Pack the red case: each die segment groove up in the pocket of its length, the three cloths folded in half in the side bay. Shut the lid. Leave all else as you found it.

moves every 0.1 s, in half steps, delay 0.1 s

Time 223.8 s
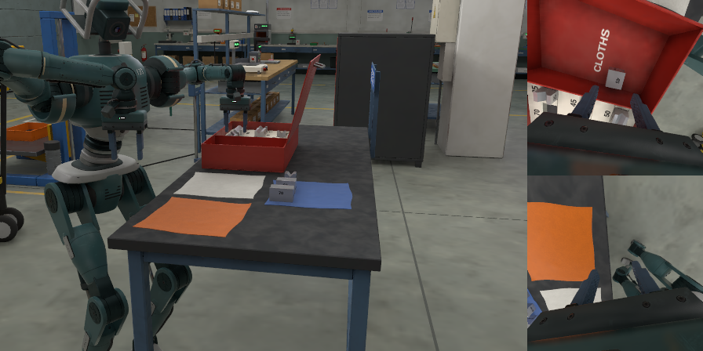C516 R408586590500600500400500500059e344518551 L474596727500600500401500511058e430546787

L500530500e499502502
L500548500e502504501
L501562498
L501568498
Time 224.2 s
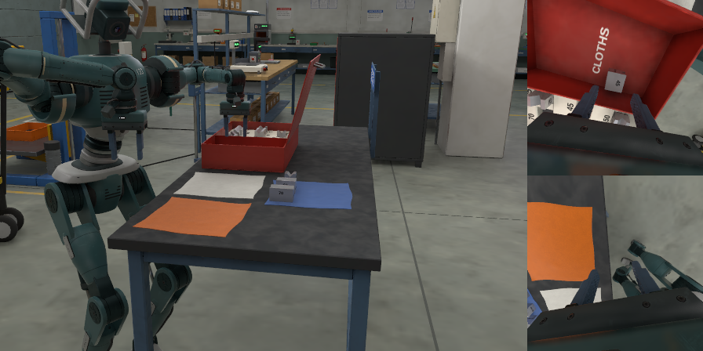C516 R408586590500600500400500500059e344518551 L474601727500600500401500511058e430546787

L500566500
L500556500
L500544500e509502500
L500532500e507506499
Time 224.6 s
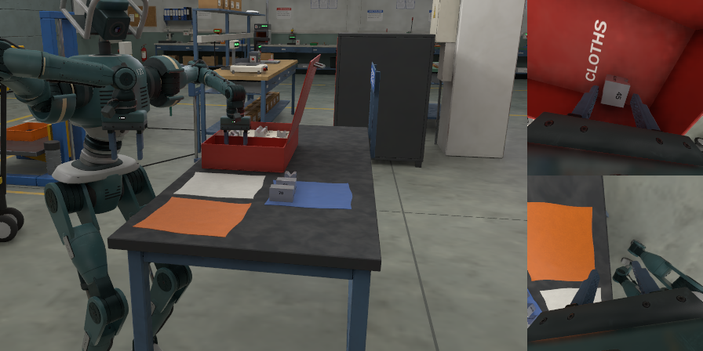C516 R408586590500600500400500500059e344518551 L474615727500600500401500511058e432544787

L500522500
L500510500
hold
hold
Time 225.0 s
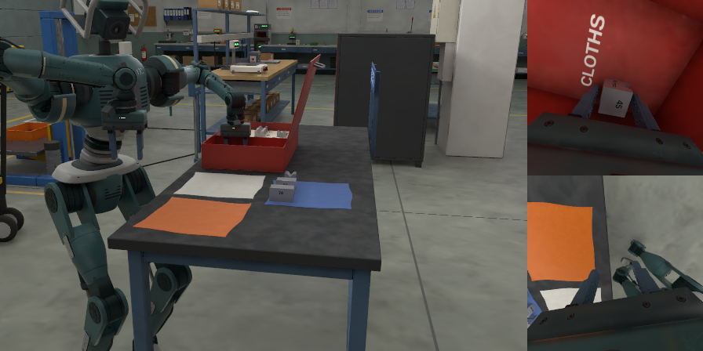C516 R408586590500600500400500500059e344518551 L474620727500600500401500511058e433545786

L500500500500500500460
L500500500500500500460
L500500500500500500460
L500500500500500500460
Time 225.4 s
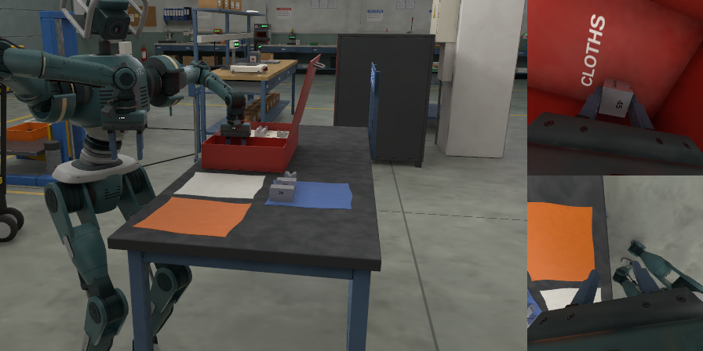C516 R408586590500600500400500500059e344518551 L474620727500600500401500511042e433545786

L500500500500500500490
L500500500500500500490
L500500500500500500490
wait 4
L500498496
L499494493
L499490487
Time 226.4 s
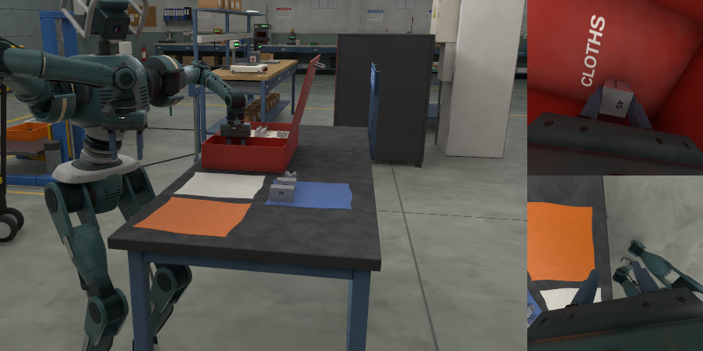C516 R408586590500600500400500500059e344518551 L474620726500600500401500510042e434545786

L497486481
L496488479
L496490479
L496492479
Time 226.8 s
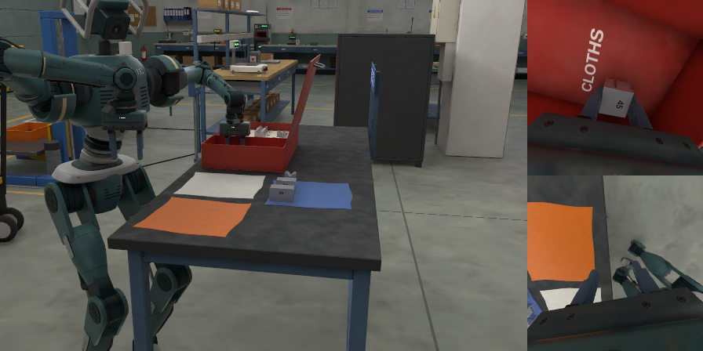C516 R408586590500600500400500500059e344518551 L474619723500600500401500511042e436545786

L495494478
L495494476
L496494479
L497494483
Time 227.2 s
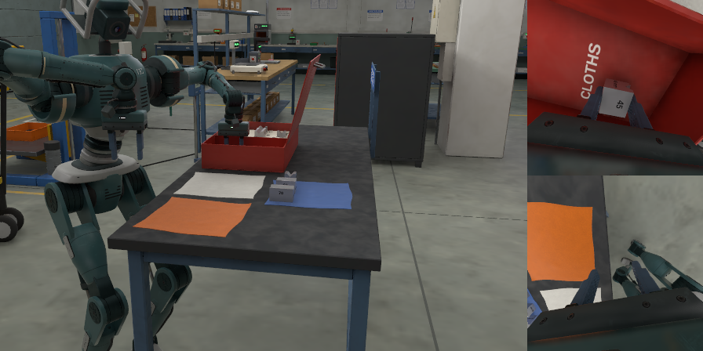C516 R408586590500600500400500500059e344518551 L473618718500600500401500511042e441546784

L497496488
hold
L499498497
hold
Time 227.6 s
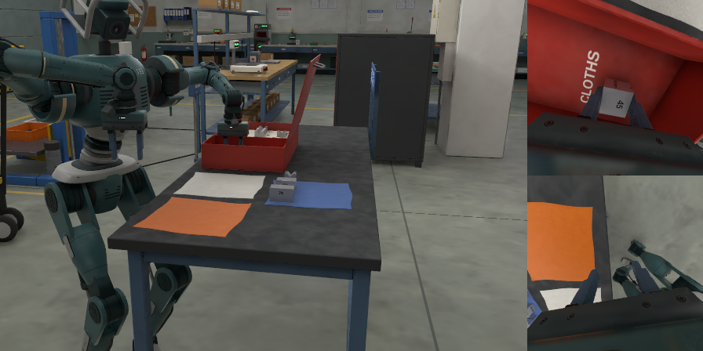C516 R408586590500600500400500500059e344518551 L472617716500600500401500511042e444546783

hold
L503484499
L507472499
L510458498e497510501
L512450497
